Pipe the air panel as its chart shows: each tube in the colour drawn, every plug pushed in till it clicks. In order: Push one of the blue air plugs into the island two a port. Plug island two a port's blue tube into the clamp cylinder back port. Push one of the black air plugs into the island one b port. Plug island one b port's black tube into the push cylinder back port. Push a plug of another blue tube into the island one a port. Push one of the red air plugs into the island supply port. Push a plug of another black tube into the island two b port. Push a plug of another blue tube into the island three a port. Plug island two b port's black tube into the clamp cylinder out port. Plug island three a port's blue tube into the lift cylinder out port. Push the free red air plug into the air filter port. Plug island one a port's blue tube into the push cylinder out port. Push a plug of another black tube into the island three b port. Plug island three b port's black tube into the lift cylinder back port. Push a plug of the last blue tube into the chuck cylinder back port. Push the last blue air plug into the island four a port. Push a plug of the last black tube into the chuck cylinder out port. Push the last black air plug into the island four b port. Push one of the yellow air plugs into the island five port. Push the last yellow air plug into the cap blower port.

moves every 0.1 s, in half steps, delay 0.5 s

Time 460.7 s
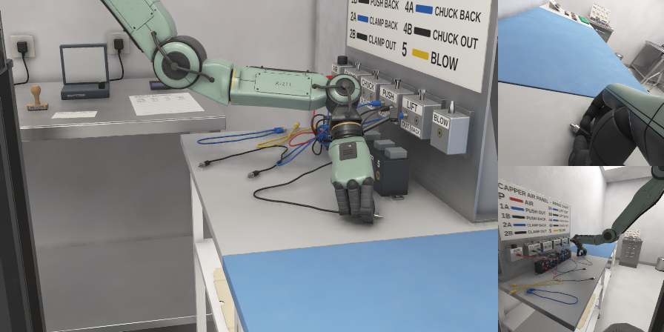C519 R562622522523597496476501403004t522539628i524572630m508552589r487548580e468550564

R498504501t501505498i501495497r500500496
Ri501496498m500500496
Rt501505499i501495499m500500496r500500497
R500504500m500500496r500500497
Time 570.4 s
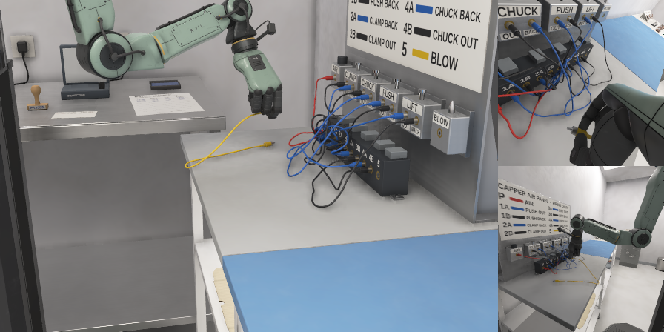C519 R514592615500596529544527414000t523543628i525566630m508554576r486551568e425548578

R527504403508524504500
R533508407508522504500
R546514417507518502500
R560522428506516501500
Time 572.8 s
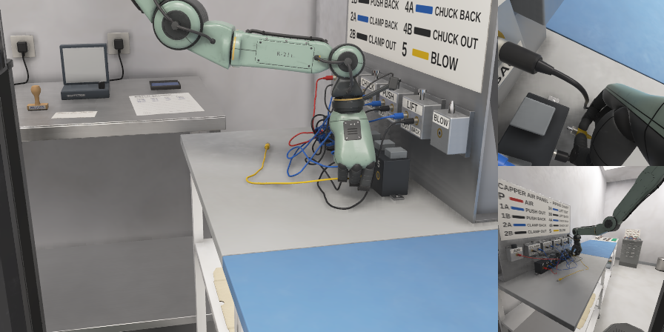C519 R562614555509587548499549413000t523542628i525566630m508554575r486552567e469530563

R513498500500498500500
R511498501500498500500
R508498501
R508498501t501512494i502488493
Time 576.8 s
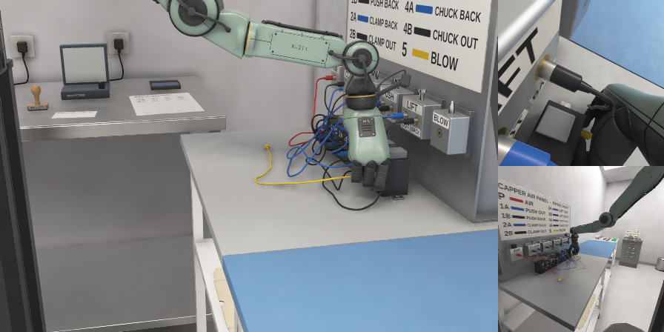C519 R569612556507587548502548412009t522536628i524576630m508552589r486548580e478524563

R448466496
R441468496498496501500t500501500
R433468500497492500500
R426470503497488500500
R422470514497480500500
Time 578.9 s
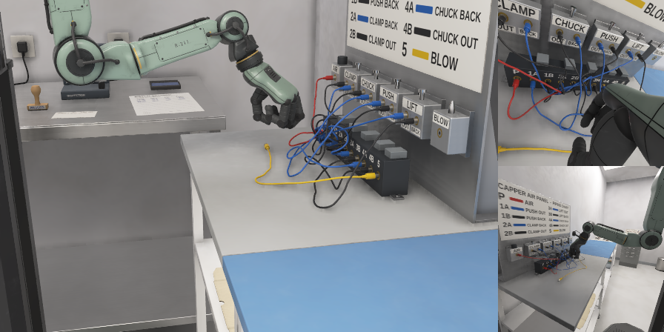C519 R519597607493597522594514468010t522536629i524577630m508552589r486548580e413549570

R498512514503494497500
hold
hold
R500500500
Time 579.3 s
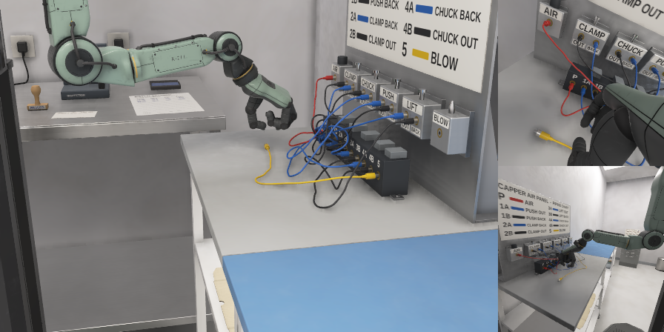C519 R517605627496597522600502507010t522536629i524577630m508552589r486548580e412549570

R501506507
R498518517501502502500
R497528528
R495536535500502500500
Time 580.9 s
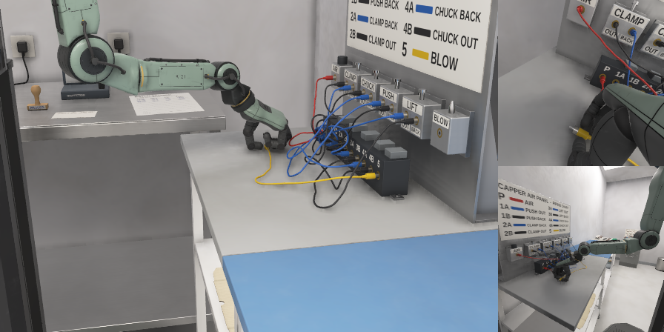C519 R516622640497597525599500511010t522536629i524577630m508552589r486548580e417549573

Ri501495500
Ri500495500
R500504500i500495500
Rt499502500i500495500
Rt500499500i500499500
Rt500501499i500498498m500500499r500500499
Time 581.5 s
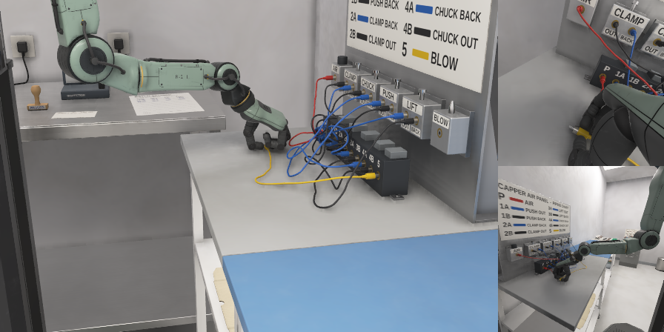C519 R516622640497597525599500511004t523539628i524573630m508552589r486548580e417549573

Rt501504498i501496497m500500496r500500496
Rt500505498i501495497
Ri501496498m500500496r500500496
Rt500506499i501495498m500500496r500500497
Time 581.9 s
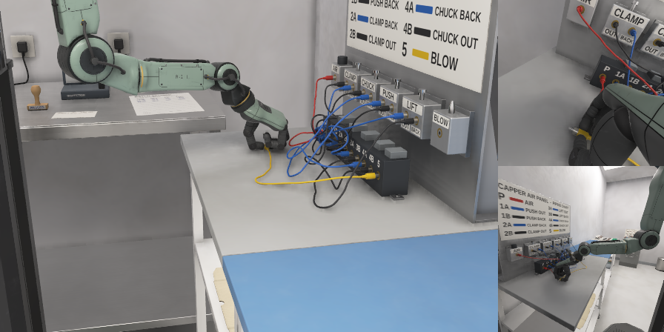C519 R516622640497597525599500511001t522540628i524568631m508552589r486548580e417549573

Rm500500496r500500497
Rm500500496r500501497
R500498500t501507498i501493497m500500496r500501497
R498474491498506501500t502513494i503487493r500501497
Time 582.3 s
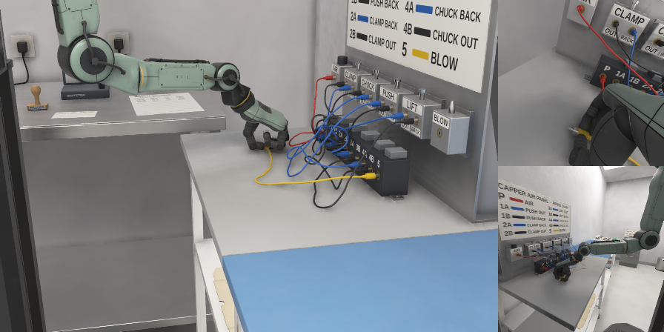C519 R516622640497597525599500511000t523541627i525567629m508552585r486548576e417549573

R494446479500512503500t502517492i503483490m500501498
R491428466500518503500t502515493i501485491m500501498r500501498
R490420452499522506500t503518490i498484490m500501498r500501498
R494422441499528506500t505519489i502482488r500501498
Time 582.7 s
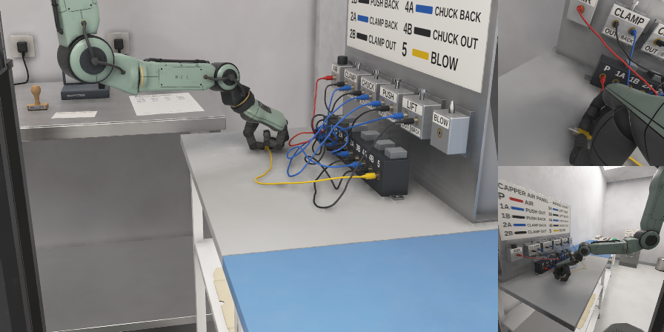C519 R516622640497597525599500511000t522542627i525567630m508552581r486549572e417549573

R500428433499532506500t505520488i503481487r500501498
R507438423501534507500t505520489m500500499r500501499
R512448413502536509500i504481488
R514454409502538509500
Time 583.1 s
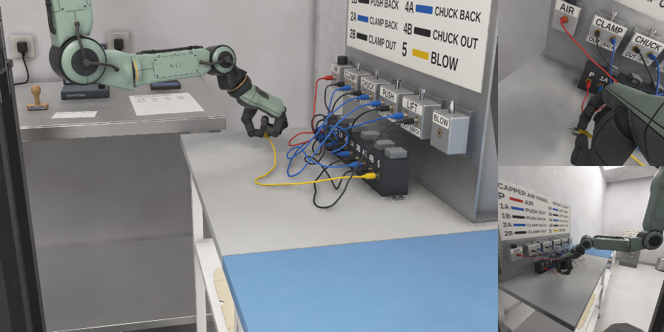C519 R514610635498597525600502500000t521542628i526566630m508553577r486550569e413549571

R516458408501538507500
R517458407501538507500
R517460407502538509500
R522464406503540507500
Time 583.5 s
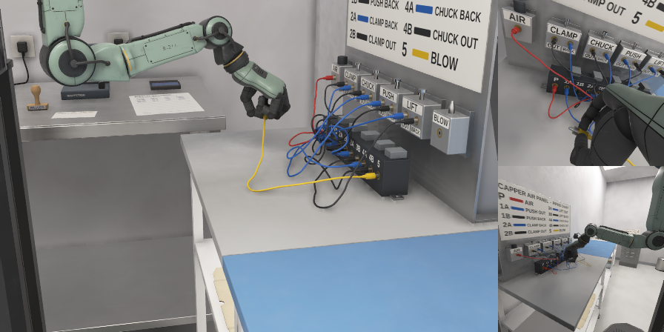C519 R515595619500596526597506476000t522542627i525566630m508554576r486551567e409549568

R526470405502540506500
R532478402502538506500
R536482401504538505500
R537486403504538505500
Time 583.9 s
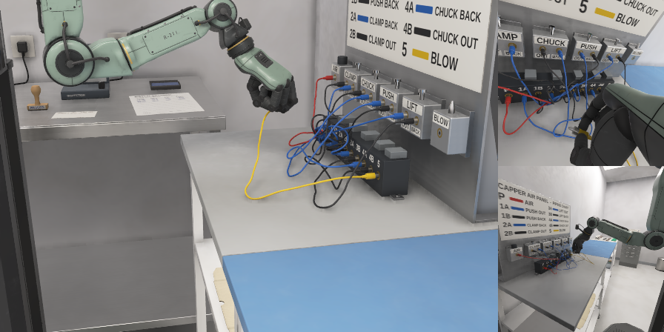C519 R518585599502596528586513450000t522542627i525566630m508554576r486551567e409549568

R539488405504538505500
R540488403504540505500
R540488403505540503500
R544488408504536502500
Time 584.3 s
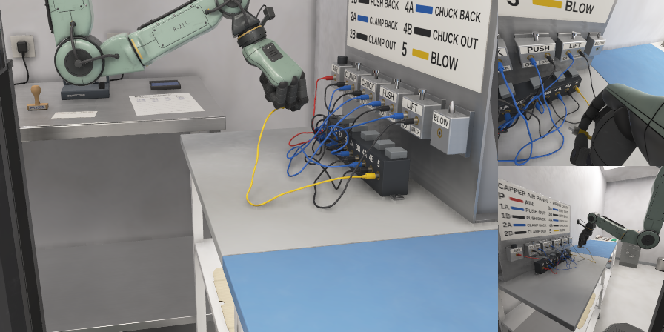C519 R525579578507595531567519428000t522542627i525566630m508554576r486551567e415549570

R549492411504532502500
R558498420503526500500
R569502429501522502500
R577504436501518502500
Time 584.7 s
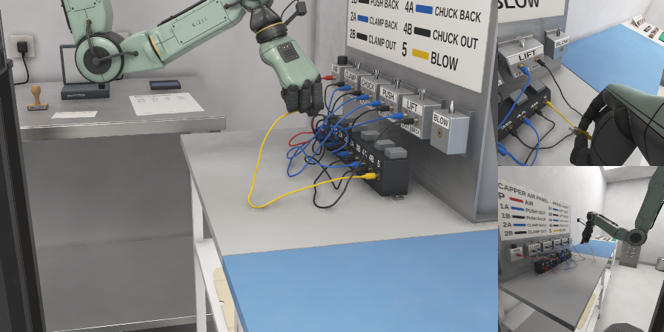C519 R533576557513594532542524413000t522542627i525566630m508554576r486551567e428548568

R579506442502516499500
R577510456499512498500
R577512471499506498500
R578514486
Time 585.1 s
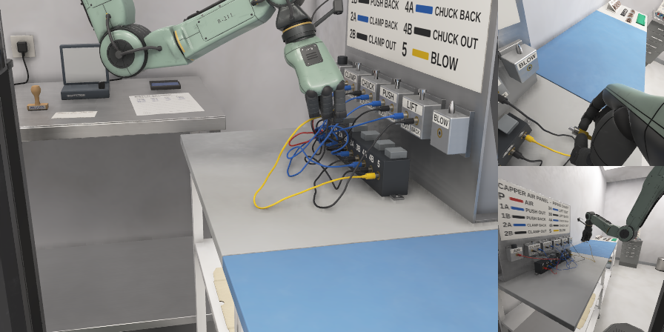C519 R546575538519593533522529407000t522542627i525566630m508554576r486551567e442544563

R577516497499502498500
R568518502
R559516504
R545514505
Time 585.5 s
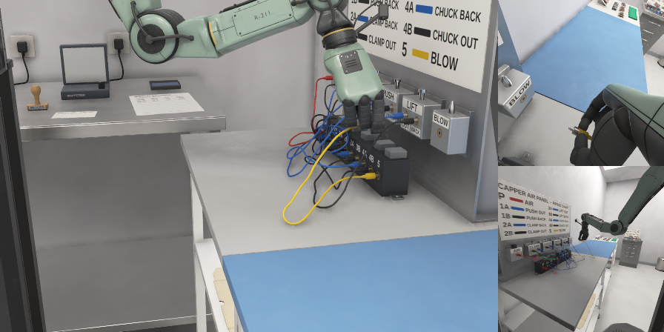C519 R563577527521592532512530405000t522542627i525566630m508554576r486551567e459536557

R531510506
R518506506
Rt505519490i504482489
Rt505515492i503486491m500501499r500501499
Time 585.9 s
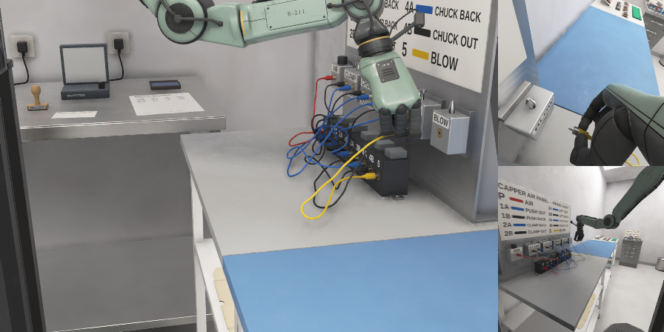C519 R579581526522592532510530405000t522542627i525566630m508554576r486551567e473526555

Rt504511495i502490494m500501498r500501498
Rt503508497i502492496r500501499
Rm499500500
Rm500500501r500500501
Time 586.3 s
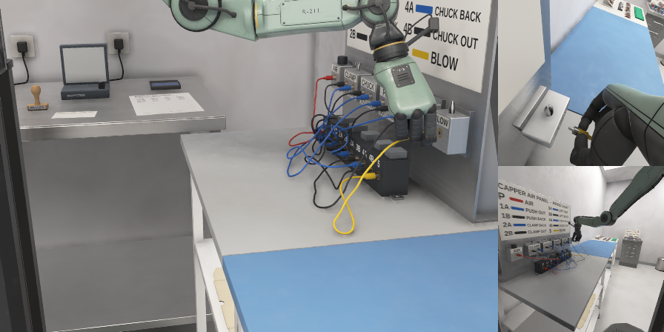C519 R585583527522592532511530405000t522542627i525566630m508554576r486551567e480520555

hold
hold
hold
hold
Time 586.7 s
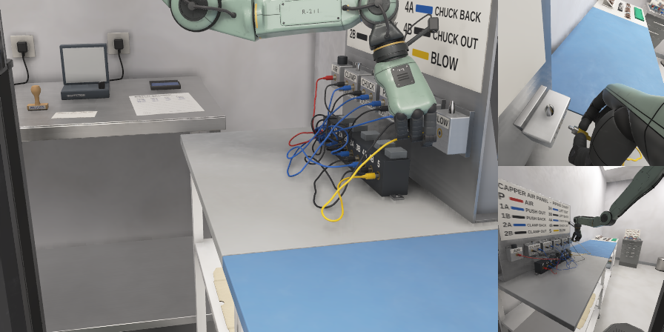C519 R585583527522592531511530405000t524542628i525567631m508555574r486553566e480521555

hold
hold
hold
hold
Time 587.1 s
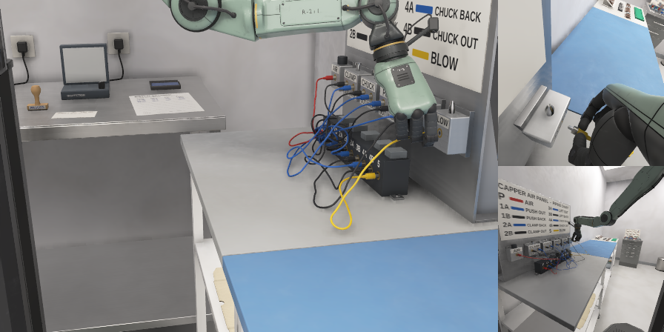C519 R585583527522592531511530405000t524542628i526567631m508555575r486553567e480521555

R503500500500496503500
R508498501499492506500
R513496500499490506500
R513498500499492506500
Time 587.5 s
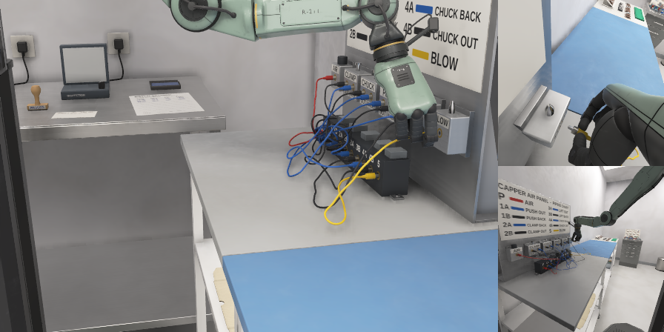C519 R585583527522592531511530405000t524542628i526567631m508555575r486553567e480521555

R511498501500496503500
R510498502501498502500
R508498501
R506496501t501510496i501489494
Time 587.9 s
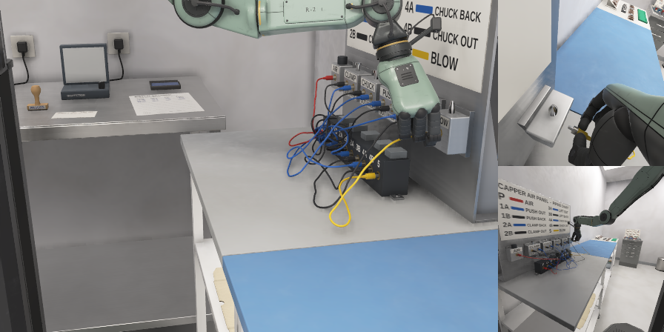C519 R586583527519593532514530406000t524542628i526567631m508555575r486553567e482519554

R506496501
Rt502513495i502487493r500499501
Rt503515493i503486491m500499501
Rt503517492i503483490
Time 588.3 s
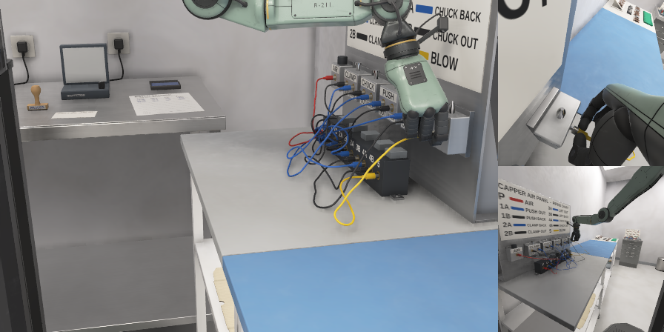C519 R588582527516593533516530406000t524542628i526567631m508555575r486553567e485515554

Rt504519490i503480487
Rt504521489i504479486
Rt505522488
R504498502t504522488
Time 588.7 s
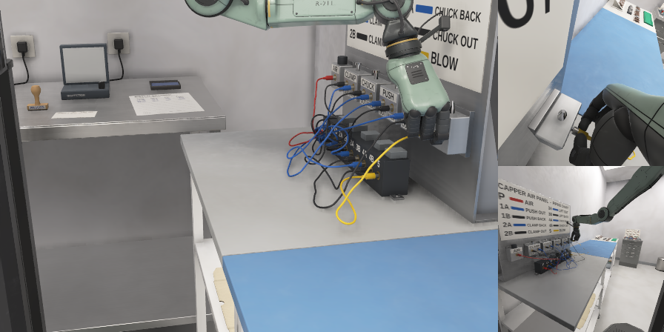C519 R588582527516593533516530406000t523542628i526567631m508555575r486552567e486514554

R505496503
R510496502
R514496504
R517496505
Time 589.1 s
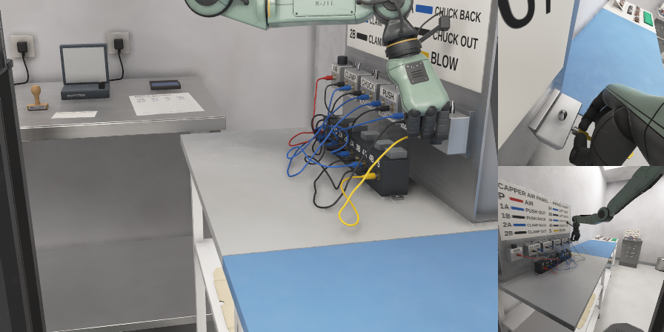C519 R589582527516593533516530406000t523543628i525566631m508554576r486552568e486514554

R517498505
R518498506
R519498505
R522498505
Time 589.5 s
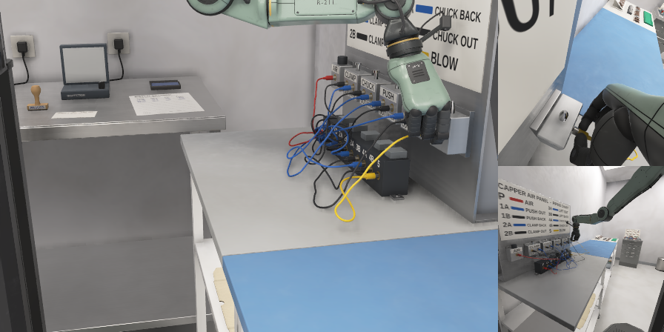C519 R589582527515593533516531406000t522543628i525566631m508554576r486552568e487513554

R523498507t504521487i505479485
hold
R522498505
hold
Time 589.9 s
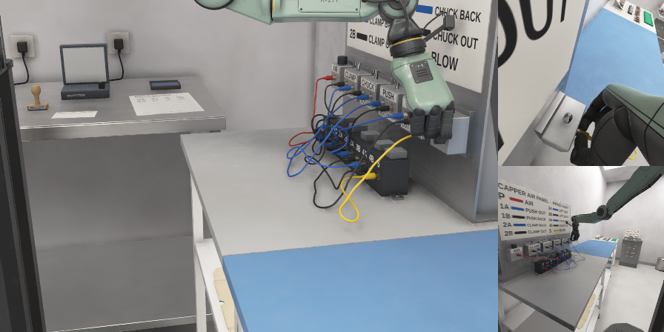C519 R591582528515593533516531406000t522543628i525566631m508554576r486552568e489510554

hold
R511498504
R504498502t504516492i503483490
R504498502t501506497i501494497
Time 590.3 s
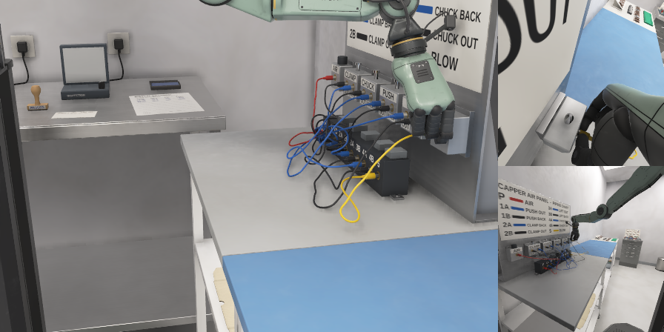C519 R591582528516593533516531406000t520543628i525566631m508554576r486552568e490509553

Rt499500500i499500500
R505498503t499499500i499501500
Rt500499500
Rt500499499i500500499
Rt501497499i500502499
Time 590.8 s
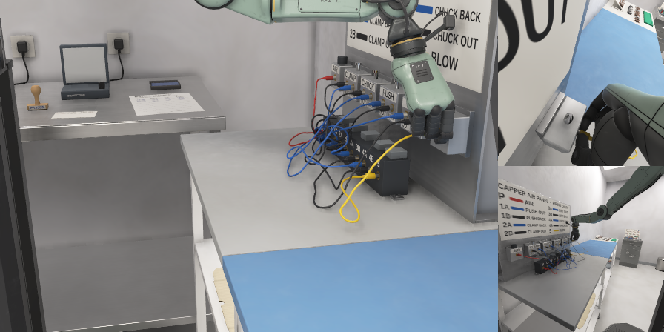C519 R591582528516593533516530406000t520543628i525566631m508554576r486552568e489511554

Rt501492502i499508499m500499504r500499503
Rt502494501i499508499m500498508r500497507
Rt502497501m500498509r500497508
Rt502501500i500501500m500500507r500498508
